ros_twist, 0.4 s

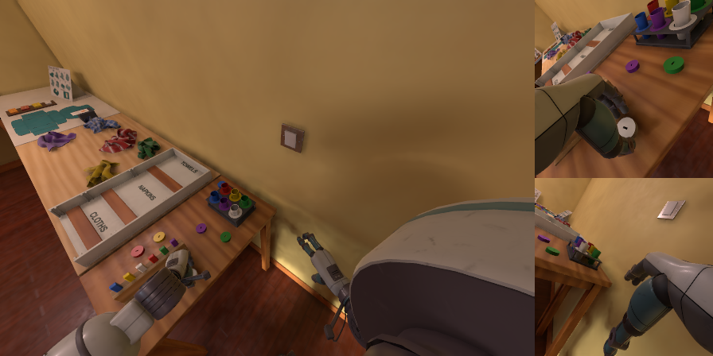R 279 -308 73, 57 -10 -82, 80 -14 58, 119, tips 21 -14 152, 30 130 154, 6 130 154. L 475 86 28, -1 0 -100, -100 4 1, 50, tips 21 -24 153, 33 -95 155, 9 -94 154. Camera 134 -42 742, 61 -37 -70, -52 -85 0

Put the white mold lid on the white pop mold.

right_twist: {linear: {x: 0.000, y: 0.000, z: 0.000}, angular: {x: 0.00, y: 0.00, z: 0.00}}
right_gripper: {position: 0.119}
right_thumb: {thumb_x: 0.000, thumb_y: 0.000, thumb_z: 0.000}
right_index: {index_x: 0.000, index_y: 0.000, index_z: 0.000}
right_middle: {middle_x: 0.000, middle_y: 0.000, middle_z: 0.000}
left_twist: {linear: {x: -0.001, y: -0.001, z: -0.023}, angular: {x: 0.00, y: 0.00, z: 0.00}}
left_gripper: {position: 0.039}
left_thumb: {thumb_x: 0.000, thumb_y: 0.004, thumb_z: 0.001}
left_index: {index_x: 0.001, index_y: 0.013, index_z: 0.000}
left_middle: {middle_x: 0.000, middle_y: 0.012, middle_z: 0.002}
